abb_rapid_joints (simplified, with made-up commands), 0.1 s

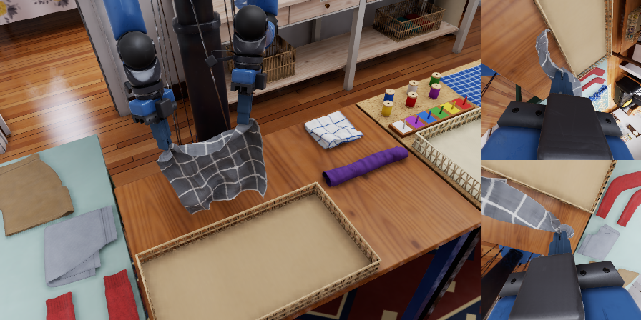R joints -10 16 105 0 -106 -36, 541 -134 283, 26 5 -96, 69 -70 15, 2. L joints -16 9 114 5 -100 83, 510 64 294, 36 -20 -91, 82 -39 42, 2. Torso joints 835. Base. Camera 1243 -28 872, -71 7 -70, 17 98 -7
T_ROB_R: MoveAbsJ [-9.6,15.6,105.2,0.4,-106.2,-35.7], v10, fine, tool0;
T_ROB_R: g_MoveTo 1.9;
T_ROB_L: MoveAbsJ [-16.3,8.9,114.2,5.5,-99.7,82.8], v10, fine, tool0;
T_ROB_L: g_MoveTo 1.9;
Set_torso [834.9];
Set_base [0.0,0.0,0.0];

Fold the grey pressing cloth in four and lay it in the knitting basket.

T_ROB_R: MoveAbsJ [-10.5,17.0,105.8,0.3,-107.0,-41.0], v150, fine, tool0;
T_ROB_R: g_MoveTo 0.0;
T_ROB_L: MoveAbsJ [-15.3,9.5,115.6,5.5,-102.3,89.8], v100, fine, tool0;
T_ROB_L: g_MoveTo 1.0;
Set_base [0.0,-0.1,0.0];
